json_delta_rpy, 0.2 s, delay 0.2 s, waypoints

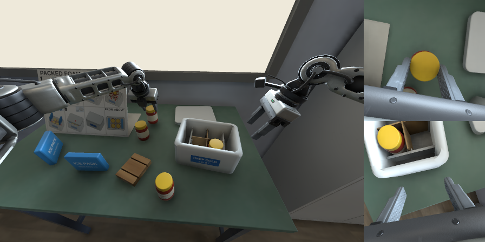R 451 -216 153, 5 34 -94, 99 -14 0, 68. L 608 200 107, 39 -1 -92, -4 -100 0, 47. Base. Camera 125 7 439, 77 6 -64, 8 -100 0

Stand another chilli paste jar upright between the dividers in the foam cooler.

{"right": {"position": {"x": -0.3, "y": -0.3, "z": -0.3}, "rotation": {"roll": 0.0, "pitch": 0.1, "yaw": 0.0}}, "left": {"position": {"x": -24.6, "y": -45.8, "z": 69.5}, "rotation": {"roll": 0.0, "pitch": 0.4, "yaw": 0.0}, "grip": 0.34}, "base": {"forward": -0.1, "left": -0.3, "turn_left": 0.0}}
